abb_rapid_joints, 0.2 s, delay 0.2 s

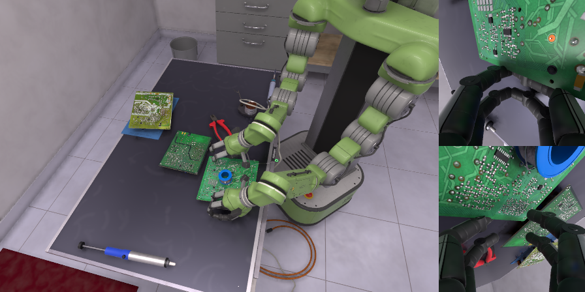R joints -35 6 74 41 77 152 142, 550 -48 46, 33 -48 -81, 91 -5 40, 42, tips 19 -30 147, 18 28 147, -18 28 147, -18 -28 147. L joints 4 16 41 68 67 -116 -2, 676 122 21, 47 -44 -76, -51 57 -64, 0, tips 18 5 144, 18 -4 145, -18 -5 144, -18 4 144. Torso joints 326. Camera 856 473 818, -32 -56 -77, -86 52 -2
T_ROB_R: MoveAbsJ [-34.9,5.5,73.6,41.3,76.6,152.2,141.5], vmax, fine, tool0;
T_ROB_R: g_MoveTo 42.2;
T_ROB_R: Set_thumb [18.7,-30.0,147.3];
T_ROB_R: Set_index [18.4,28.2,146.7];
T_ROB_R: Set_middle [-18.4,27.9,146.7];
T_ROB_R: Set_ring [-18.4,-27.8,146.6];
T_ROB_L: MoveAbsJ [4.1,16.0,40.9,68.3,67.0,-116.1,-2.0], vmax, fine, tool0;
T_ROB_L: g_MoveTo 0.0;
T_ROB_L: Set_thumb [18.4,5.4,144.2];
T_ROB_L: Set_index [18.4,-3.8,145.1];
T_ROB_L: Set_middle [-18.4,-4.8,144.4];
T_ROB_L: Set_ring [-18.4,4.4,143.9];
Set_torso [326.5];

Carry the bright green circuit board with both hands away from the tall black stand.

T_ROB_R: MoveAbsJ [-35.1,7.6,72.3,40.1,77.1,152.4,144.6], vmax, fine, tool0;
T_ROB_R: g_MoveTo 26.0;
T_ROB_R: Set_thumb [20.8,-6.1,139.2];
T_ROB_R: Set_index [18.4,28.4,146.8];
T_ROB_R: Set_middle [-18.4,28.1,146.7];
T_ROB_R: Set_ring [-18.4,-28.1,146.7];
T_ROB_L: MoveAbsJ [2.9,14.6,41.1,69.5,66.2,-115.7,-1.2], vmax, fine, tool0;
T_ROB_L: Set_thumb [18.4,-19.2,128.9];
T_ROB_L: Set_index [18.4,33.0,117.9];
T_ROB_L: Set_middle [-18.4,31.0,119.0];
T_ROB_L: Set_ring [-18.4,-30.8,118.7];
